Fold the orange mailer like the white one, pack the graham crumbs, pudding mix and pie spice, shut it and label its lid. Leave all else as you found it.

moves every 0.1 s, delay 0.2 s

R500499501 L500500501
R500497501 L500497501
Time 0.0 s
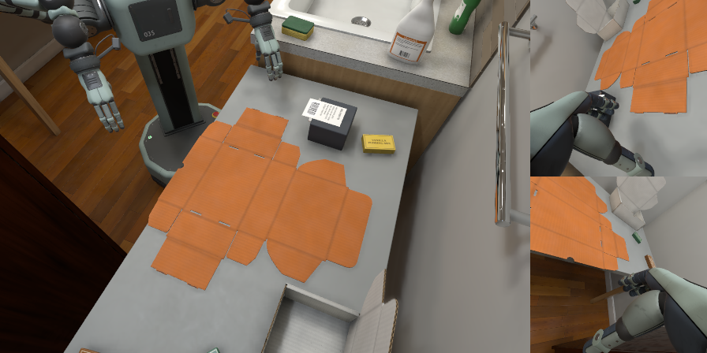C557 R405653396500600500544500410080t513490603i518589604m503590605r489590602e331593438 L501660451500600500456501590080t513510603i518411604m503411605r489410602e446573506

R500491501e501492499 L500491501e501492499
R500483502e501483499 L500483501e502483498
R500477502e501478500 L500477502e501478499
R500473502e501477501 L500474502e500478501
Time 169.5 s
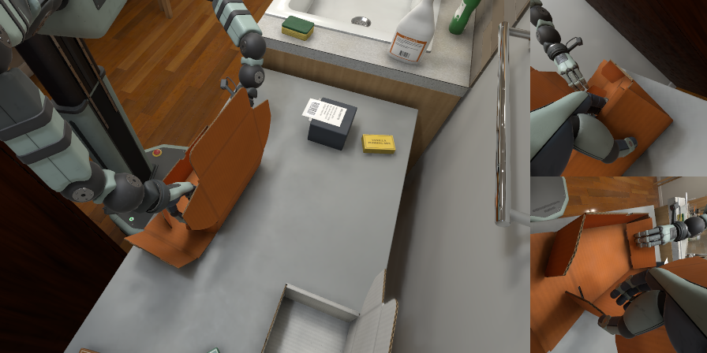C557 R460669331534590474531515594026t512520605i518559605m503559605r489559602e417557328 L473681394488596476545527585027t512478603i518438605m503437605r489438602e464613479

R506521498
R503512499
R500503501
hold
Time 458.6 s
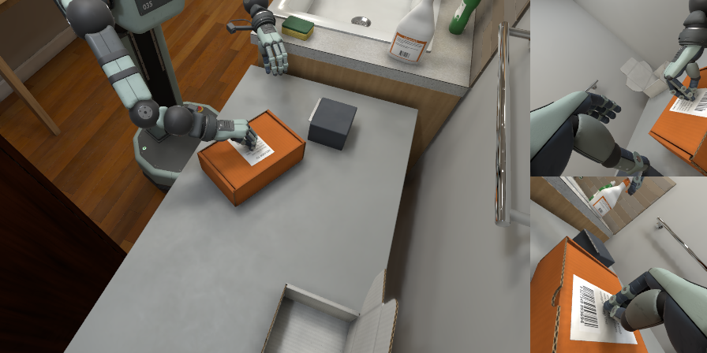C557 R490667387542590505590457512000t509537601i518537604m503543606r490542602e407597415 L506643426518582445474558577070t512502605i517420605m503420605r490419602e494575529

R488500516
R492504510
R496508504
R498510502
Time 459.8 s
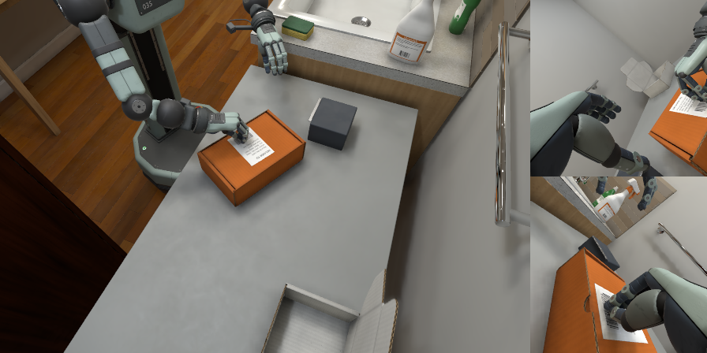C557 R485670393543590505589457512000t509537601i518539604m502544606r489543602e406593416 L505643426518582445474558577070t512502605i517420605m503420605r490419602e494575529

R497483501501501501500t500465502i502536502m500533500r500536500
R493480500500503500500t502469500i500534499m501525499
R483477497500506500500i498519498m501513498
R474475494500510500500i498512497m501508498r501507498
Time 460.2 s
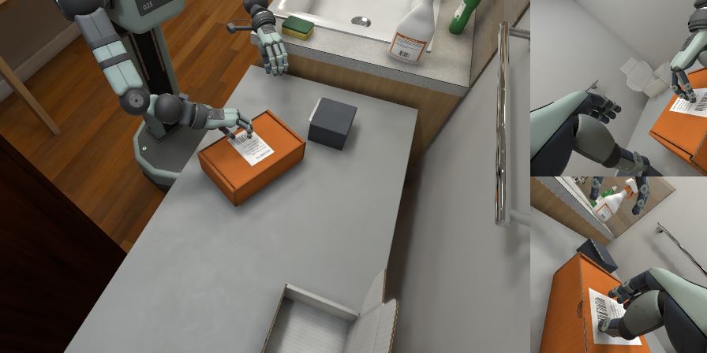C557 R484664393542591504590458510052t510506605i520569609m502573607r489574604e404588418 L506643426518582445474558577070t512502605i517420605m503420605r490419602e494575529

R469475493500512500500t501497500i499509497
R468475493500512500500
R468476492500512500500t501500501i500506498
R469477492500512500500i500504498
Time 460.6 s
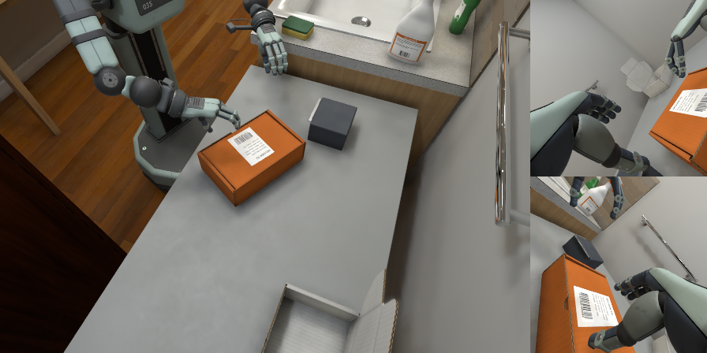C557 R471653389543590497590457495069t512498604i518579607m503580605r490581602e395574423 L505643426518582445474558577070t512502605i517420605m503420605r490419602e494575529

R469476493500512500500t501500500i500504498
R471477494500511500500i500504498
R482486496i500504498
hold
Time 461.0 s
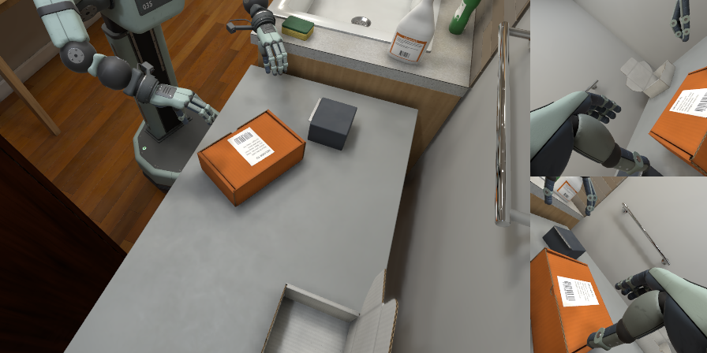C557 R458643385542590490588457479070t512498605i518580607m503581605r490581602e385564430 L505643426518582445474558577070t512502605i517420605m503420605r490419602e494575529

hold
hold
hold
R499498502
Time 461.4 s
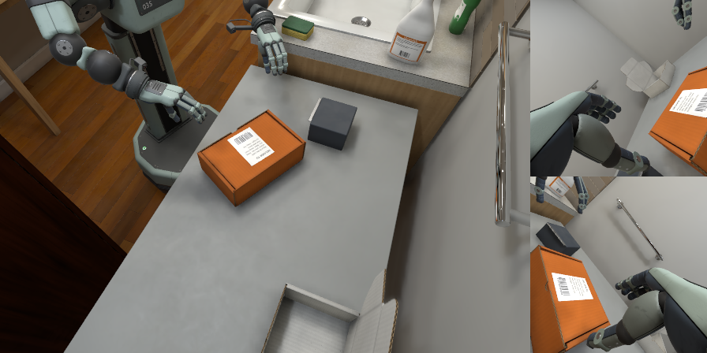C557 R456643384541590489588457478070t513498604i517580607m503581605r490581602e384563430 L506643426518582445474558577070t512502605i517420605m503420605r490419602e494575529

R499497501500501500500
hold
hold
hold
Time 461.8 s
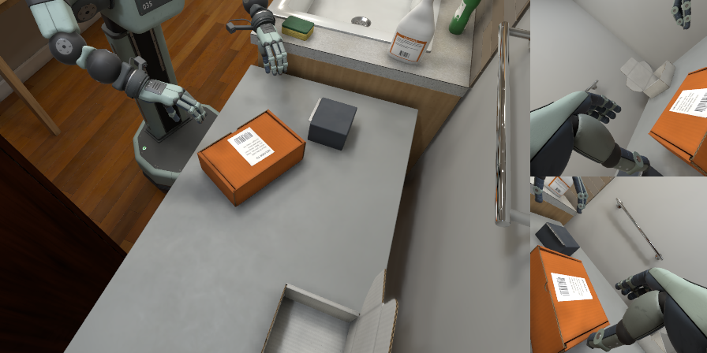C557 R456642384541590489587457477070t513498604i517580607m503581605r490581602e384563431 L505643426518582445474558577070t512502605i517420605m503420605r490419602e494575529

hold
hold
hold
hold
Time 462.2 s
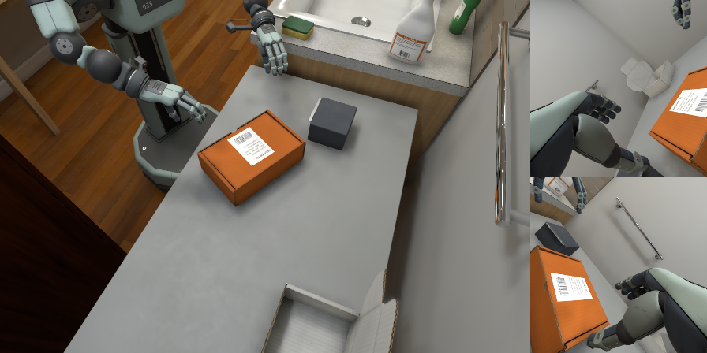C557 R456642384541590489587457477070t513498604i517580607m503581605r490581602e384563431 L505643426518582445474558577070t512502605i517420605m503420605r490419602e494575529

hold
hold
hold
hold
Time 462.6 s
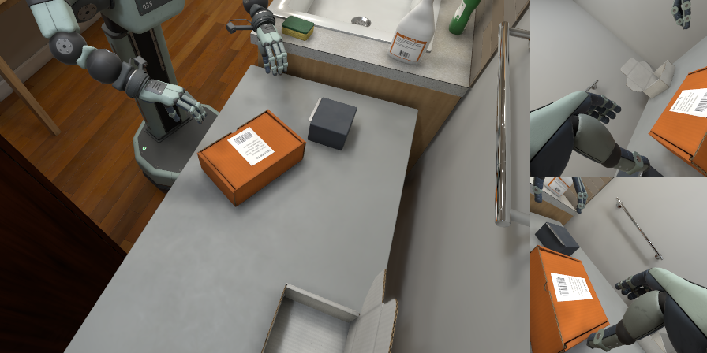C557 R456642384541590489587457477070t513498604i517580607m503581605r490581602e384563430 L505643426518582445474558577070t512502605i517420605m503420605r490419602e494575529

done
